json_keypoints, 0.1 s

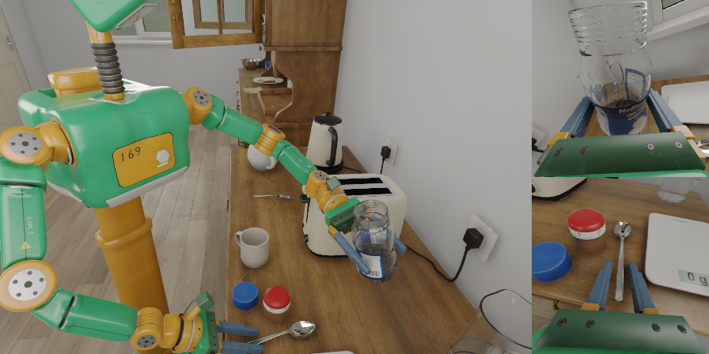R 424 8 793, 50 71 -50, 82 -58 0, 28. L 585 200 992, 90 -39 -19, -43 -86 -29, 73. Camera 692 -283 1419, -56 67 -49, 77 64 1
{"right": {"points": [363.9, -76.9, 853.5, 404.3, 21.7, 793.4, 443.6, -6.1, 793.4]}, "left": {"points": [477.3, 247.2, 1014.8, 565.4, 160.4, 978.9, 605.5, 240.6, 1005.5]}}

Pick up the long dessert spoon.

{"right": {"points": [363.5, -76.6, 851.8, 414.9, 13.6, 790.9, 431.4, 2.0, 790.8]}, "left": {"points": [477.2, 247.0, 1015.7, 567.4, 164.4, 981.1, 603.4, 236.2, 1004.9]}}
